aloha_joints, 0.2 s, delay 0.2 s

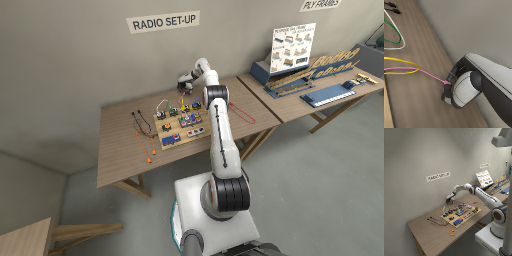R joints 10 66 41 -124 -67 127, 866 -18 8, -3 2 -100, 71 70 0, 0, tips 25 51 154, 26 81 156, 9 62 94, -14 58 84, -30 58 76. Torso joints 508. Base. Camera 14 138 714, 57 -14 -81, -25 -97 0
[0.180, 1.157, 0.716, -2.173, -1.165, 2.223, 0.00, 0.025, 0.051, 0.154, 0.026, 0.081, 0.156, 0.009, 0.062, 0.094, -0.014, 0.058, 0.084, -0.030, 0.058, 0.076, 0.508, 0.000, 0.000, 0.000]

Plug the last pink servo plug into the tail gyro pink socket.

[0.180, 1.124, 0.686, -2.176, -1.228, 2.289, 0.00, 0.026, 0.058, 0.151, 0.027, 0.073, 0.153, 0.009, 0.064, 0.089, -0.014, 0.061, 0.080, -0.030, 0.059, 0.073, 0.508, 0.000, 0.000, 0.000]
